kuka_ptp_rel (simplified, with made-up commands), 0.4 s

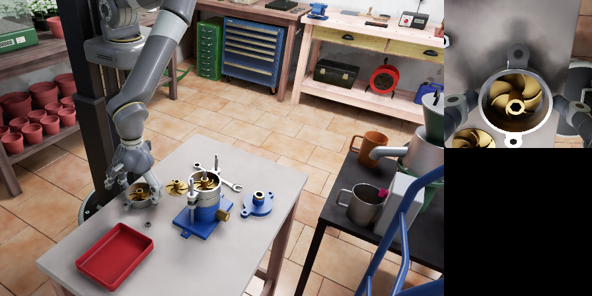R joints 14 64 -45 107 57 49 71, 383 -391 30, 0 0 -100, -100 9 0, 92, tips 0 -62 176, 30 98 175, 0 53 178, -30 94 176. Torso joints 880. Camera 889 -948 713, -32 75 -58, 90 42 5

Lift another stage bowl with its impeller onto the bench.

GRIP(108.6)
SET_thumb({thumb_x 0.0, thumb_y -3.8, thumb_z 0.2})
SET_index({index_x 0.0, index_y 23.8, index_z -15.7})
SET_middle({middle_x 0.0, middle_y 8.2, middle_z 0.2})
SET_ring({ring_x 0.0, ring_y 24.0, ring_z -12.9})
